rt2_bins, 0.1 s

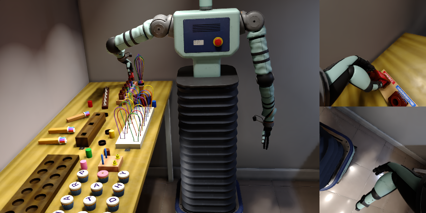R 55 -335 555, -67 24 -70, 64 -27 -72, 81, tips 13 -10 103, 18 89 104, 3 90 105. L 415 509 916, -18 -18 -97, -98 12 16, 24, tips 13 -19 104, 18 -56 105, 3 -57 106. Base. Camera -1852 30 1588, 92 12 -37, 10 -99 -6

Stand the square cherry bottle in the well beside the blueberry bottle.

0 128 128 128 128 128 128 0 128 128 128 128 128 128 128 128 128 129 128 128 127 128 129 225 128 128 128 128 128 128 128 128 128 128 128 128
